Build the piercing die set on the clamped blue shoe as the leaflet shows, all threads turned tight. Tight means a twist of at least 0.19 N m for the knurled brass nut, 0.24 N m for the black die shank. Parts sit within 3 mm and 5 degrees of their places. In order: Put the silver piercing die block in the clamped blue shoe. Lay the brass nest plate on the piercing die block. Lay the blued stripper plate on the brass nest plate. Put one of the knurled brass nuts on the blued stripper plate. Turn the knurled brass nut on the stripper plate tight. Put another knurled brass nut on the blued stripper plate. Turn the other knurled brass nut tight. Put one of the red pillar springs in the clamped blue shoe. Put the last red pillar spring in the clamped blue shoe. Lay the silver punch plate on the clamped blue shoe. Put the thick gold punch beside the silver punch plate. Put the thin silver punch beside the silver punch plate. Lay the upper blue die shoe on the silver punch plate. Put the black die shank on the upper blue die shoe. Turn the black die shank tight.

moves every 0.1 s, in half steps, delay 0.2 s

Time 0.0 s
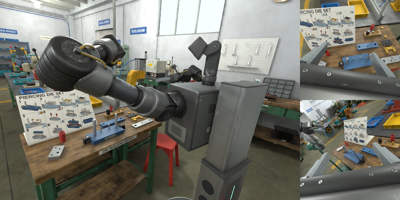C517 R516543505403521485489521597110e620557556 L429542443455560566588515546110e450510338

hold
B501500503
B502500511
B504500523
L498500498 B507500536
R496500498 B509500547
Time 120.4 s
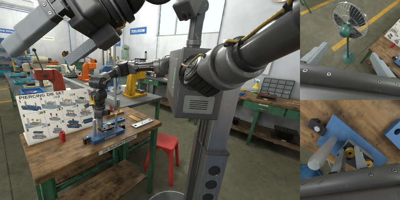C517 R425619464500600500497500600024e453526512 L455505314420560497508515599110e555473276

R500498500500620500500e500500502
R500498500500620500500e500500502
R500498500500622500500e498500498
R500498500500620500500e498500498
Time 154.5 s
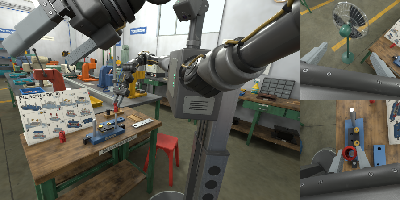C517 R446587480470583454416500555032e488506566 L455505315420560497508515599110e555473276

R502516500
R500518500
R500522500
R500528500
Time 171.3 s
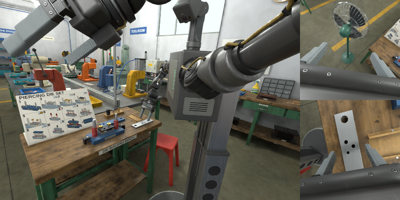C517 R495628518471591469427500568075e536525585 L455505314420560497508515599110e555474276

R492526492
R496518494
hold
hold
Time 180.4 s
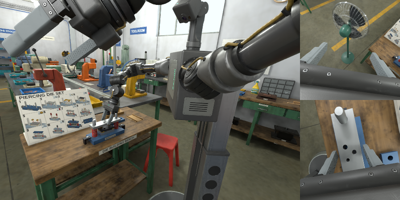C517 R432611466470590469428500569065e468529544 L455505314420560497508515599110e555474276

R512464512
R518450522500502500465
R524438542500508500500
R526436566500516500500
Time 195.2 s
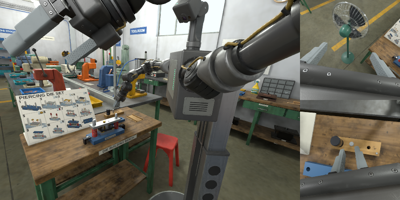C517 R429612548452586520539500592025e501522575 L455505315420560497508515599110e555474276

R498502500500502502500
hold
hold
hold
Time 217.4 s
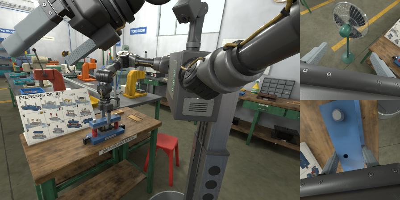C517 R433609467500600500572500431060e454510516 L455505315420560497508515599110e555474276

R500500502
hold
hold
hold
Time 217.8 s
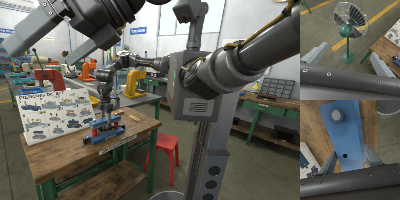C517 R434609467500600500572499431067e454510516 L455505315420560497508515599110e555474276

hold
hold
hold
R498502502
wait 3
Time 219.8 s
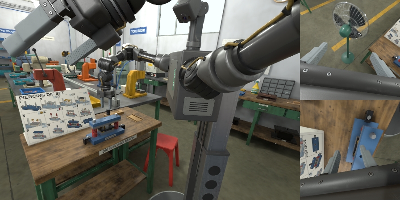C517 R428593489500600500598500479050e463496533 L455505315420560497508515599110e555474276

R480508588500436502500
R482512586502436502500e520514536
R482514588502434502500e522528542
R482518588500434500500e520526536
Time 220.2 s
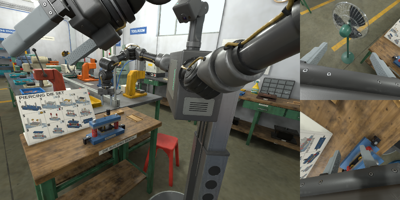C517 R425594506500600499598500522050e467496541 L455505314420560497508515599110e555474276

R482522588500436500500e518528532
R482526588500436500500e514530526
R482530584500436502500e512538524
R482538582500438502500
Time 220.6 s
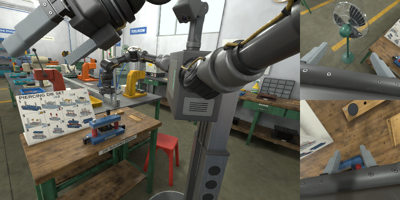C517 R421597523500600500579500561050e471502548 L455505315420560497508515599110e555474276

R484544574502444502500
R488544556502458500500e498536504
R492540536502472500500
R498532518500486500500
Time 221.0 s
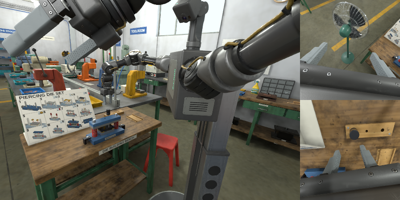C517 R418604537500600500552500585050e471507550 L455505315420560497508515599110e555474276

R498522508
R500510502500498502500
hold
hold
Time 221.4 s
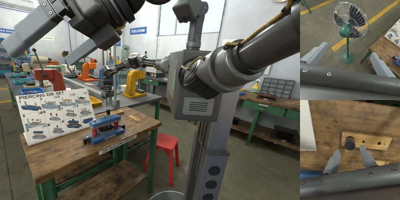C517 R416610542501600500541500591050e471513549 L455505315420560497508515599110e555474276

hold
R500504500
R500510500
R500520500
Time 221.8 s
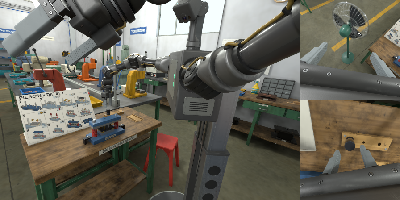C517 R416611542500600500540500592050e471513550 L455505314420560497508515599110e555474276

R500528498
R500536498
R500542500
R500540502
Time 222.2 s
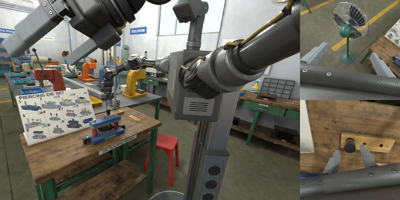C517 R416616541500600500540500592050e470516549 L455505314420560497508515599110e555474276

R500534500
R500524500
R500516500
R500506500
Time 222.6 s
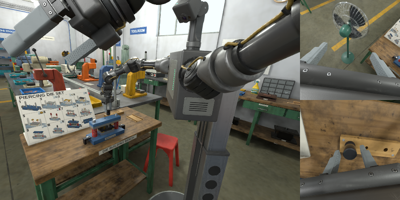C517 R416623542500600500540500592050e469520547 L455505315420560497508515599110e555474276

hold
hold
R500500500500500500460
R500500500500500500460
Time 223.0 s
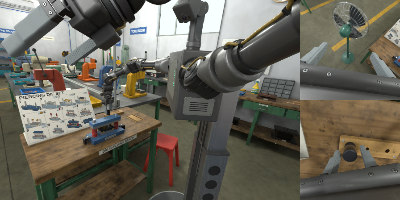C517 R417624542500600500540500592050e469522547 L455505314420560497508515599110e555474276

R500500500500500500460
hold
R500500500500500500464
hold
hold
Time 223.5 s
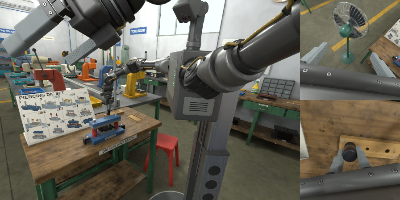C517 R416624542500600500540500592032e469522547 L455505314420560497508515599110e555474276

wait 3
R500490500
R500478500
R498456500
R500438498500498500500
R504420488500492500500
R506412476500482500500
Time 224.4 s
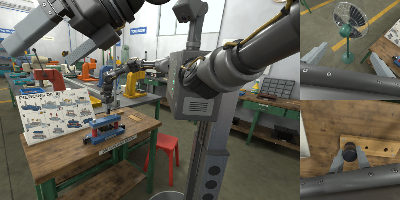C517 R416619542500600500540500592031e470517548 L455505315420560497508515599110e555474276

R508418454500464500500
R512428436500448498500e500442492
R514440424500438498500e494448484
R514448422500436500500e492452480
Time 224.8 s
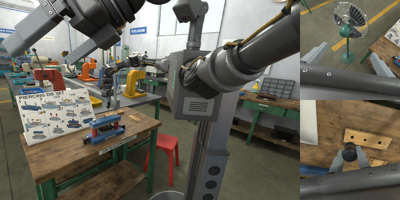C517 R417605537500600500529500596031e471509550 L455505315420560497508515599110e555474276

R514456420500434500500e490456476
R516460422500436500500
R516464420498436500500
R516466422498436500500
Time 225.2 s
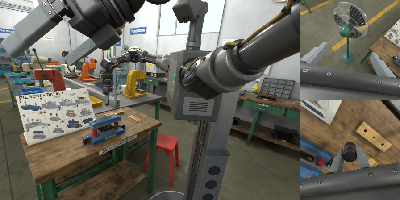C517 R421594521500600501481499598031e470497545 L455505314420560497508515599110e555474276

R514470420500434500500
R514472420500436498500
R514476418500434498500
R516478420500436500500
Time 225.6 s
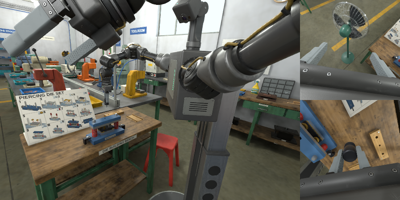C517 R424588505500600500441499581031e467492539 L455505315420560497508515599110e555474276

R516482422500436500500
R516484422498436500500e482474448
R516488420498434500500
R516494422500436500500
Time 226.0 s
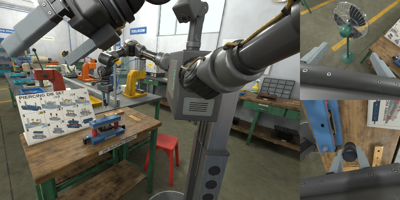C517 R427584490500600500412500548031e463487529 L455505314420560497508515599110e555474276

R514502426500440500500
R512512432500446500500
R510522450500458500500
R508526466500472500500
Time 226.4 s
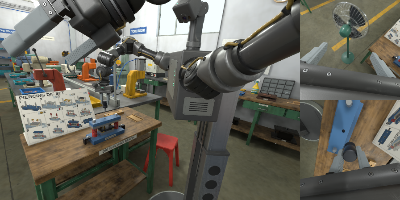C517 R430584476500600500401500511031e461485521 L455505314420560497508515599110e555474276

R504522486498486500500
R502514494498494500500
R500506500
hold
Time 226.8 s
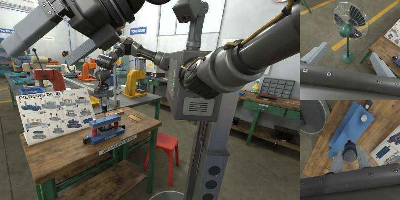C517 R431589469500600500401500490031e458488515 L455505314420560497508515599110e555474276

hold
hold
R502500500
R502502500
R502506500
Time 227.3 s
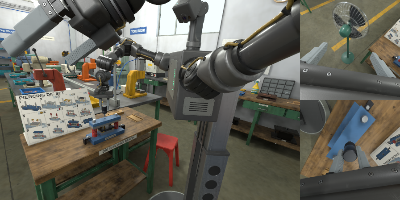C517 R431590469500600500401500489031e457489515 L455505314420560497508515599110e555474276

R502506500
R502506500
R500506500
R500506500
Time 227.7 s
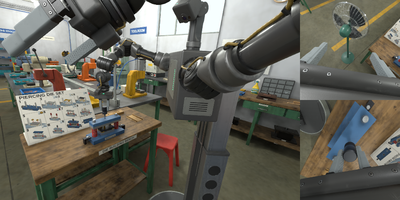C517 R431591469500600500401500489031e457489515 L455505315420560497508515599110e555474276

R500506500
R502504500
R502504500
R500506500
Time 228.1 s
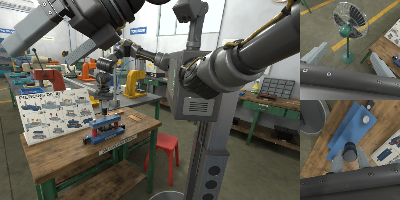C517 R431592468500600500401500489031e457491515 L455505314420560497508515599110e555474276

R500510500
R500512500
R500510500
R500510500
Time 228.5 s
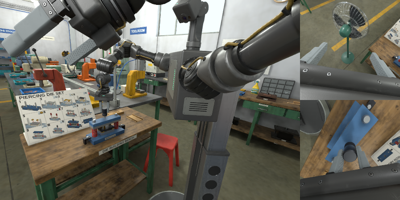C517 R431594469500600500401500489031e456492515 L455505314420560497508515599110e555474276

R500510500
R502510500
R502508500
hold
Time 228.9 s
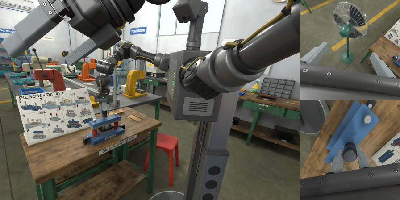C517 R431597469500600500401500489031e456494514 L455505314420560497508515599110e555474276

R500504500
hold
R500498500
hold
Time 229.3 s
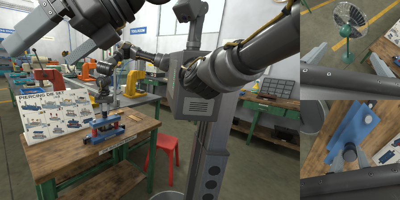C517 R431598469500600500401500489031e456494514 L455505314420560497508515599110e555474276

hold
hold
hold
hold
R500498500500542500500
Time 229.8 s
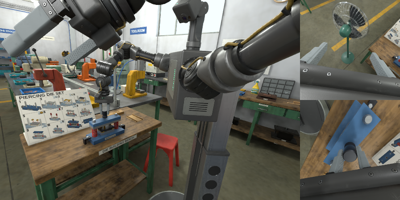C517 R431598469500600500401500489031e456494514 L455505314420560497508515599110e555474276

R500498500500584500500
R500500500500610500500
R500500500500612500500
R500500500500612500500
